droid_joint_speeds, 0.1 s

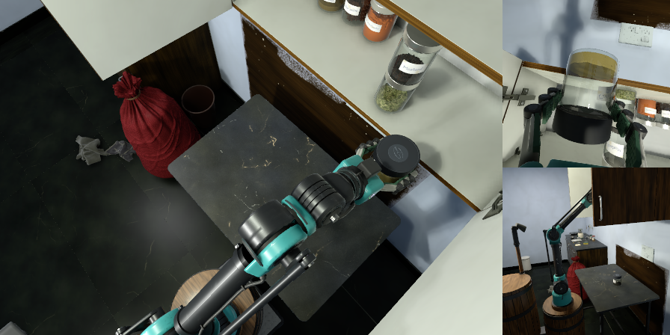R joints 3 -1 50 -9 27 10, 830 -89 763, 89 -11 -45, 13 99 0, 83. Camera 434 -140 1460, 20 33 -92, 76 -65 -7

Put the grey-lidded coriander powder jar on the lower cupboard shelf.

[0.11, 0.27, -0.32, 0.39, -0.01, -0.42, 0.36]
